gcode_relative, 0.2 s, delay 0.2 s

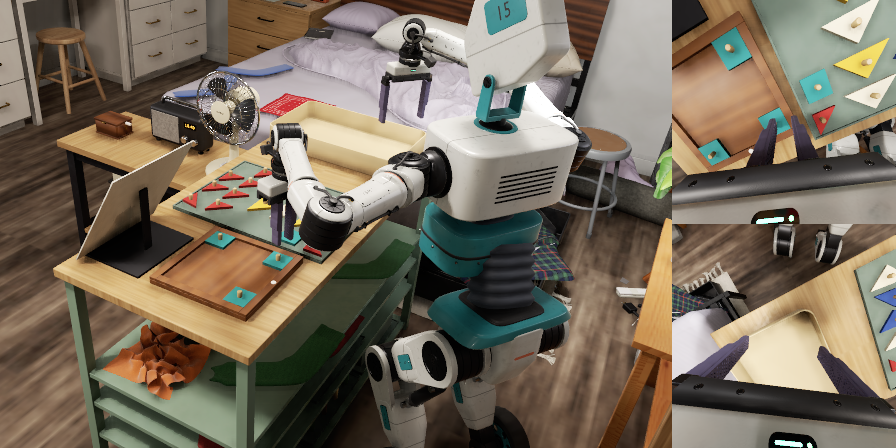R 544 -70 962, 0 0 -100, 0 100 0, 128. L 203 466 851, 0 0 -100, 31 -95 0, 27. Base. Camera -965 1003 1687, 74 -43 -52, -46 -89 8

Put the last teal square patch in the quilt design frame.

T2 G91 G1 X25.1 Y-19.4 Z-6.5 A0.2 B-1.5 C-16.9 S27.3
